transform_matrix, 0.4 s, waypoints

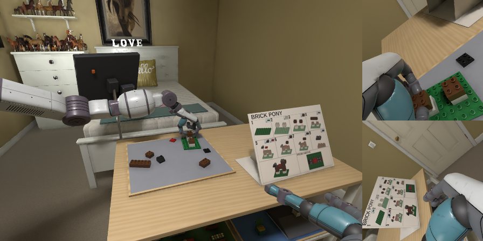R 670 -533 253, 52 82 -24, 76 -57 -31, 119, tips 21 -14 152, 30 130 154, 6 130 155. L 954 98 49, 0 0 -100, -86 51 0, 13, tips 24 -34 133, 26 -81 135, 9 -55 79. Base. Camera 303 -574 541, 60 69 -40, 75 -66 0
right matrix: 0.391 0.761 0.517 0.670 0.026 -0.571 0.820 -0.533 0.920 -0.307 -0.243 0.253; gripper: 0.119; thumb: 0.021 -0.014 0.152; index: 0.030 0.130 0.154; middle: 0.006 0.130 0.155
left matrix: -0.509 -0.861 0.002 0.954 -0.861 0.509 -0.002 0.098 0.001 -0.003 -1.000 0.049; gripper: 0.013; thumb: 0.024 -0.034 0.133; index: 0.026 -0.081 0.135; middle: 0.009 -0.055 0.079
base: 0.000 0.000 0.000

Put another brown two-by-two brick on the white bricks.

right matrix: 0.391 0.761 0.518 0.670 0.026 -0.571 0.820 -0.533 0.920 -0.307 -0.243 0.252
left matrix: -0.508 -0.861 0.002 0.955 -0.861 0.508 -0.002 0.098 0.001 -0.003 -1.000 0.039; gripper: 0.000; thumb: 0.026 -0.049 0.127; index: 0.029 -0.065 0.128
